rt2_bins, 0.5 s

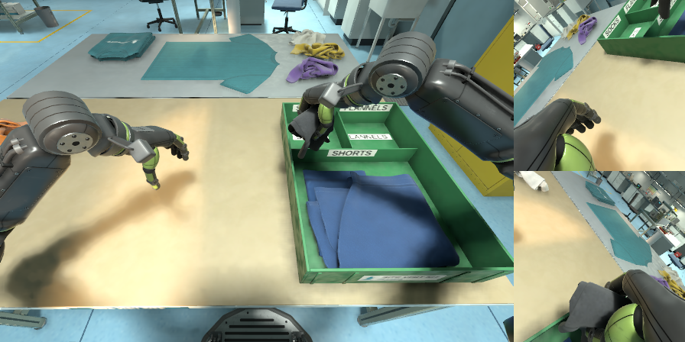R 498 -124 1010, 6 4 -100, 86 51 7, 18, tips 15 29 124, 21 62 125, 4 62 125, -13 57 122, -27 58 109. L 419 198 960, 0 0 -100, -91 41 1, 80, tips 15 1 124, 20 -94 125, 4 -94 125, -13 -95 122, -27 -95 107. Base. Head 0 50. Camera 102 0 1333, 64 0 -77, 0 -100 0

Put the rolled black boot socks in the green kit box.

0 130 128 127 128 129 128 214 128 128 128 128 128 128 128 128 128 128 128 128 128 128 128 130 128 127 128 129 128 43 128 128 128 128 128 128 128 128 128 128 128 128 128 128 128 127 128 128 128 128
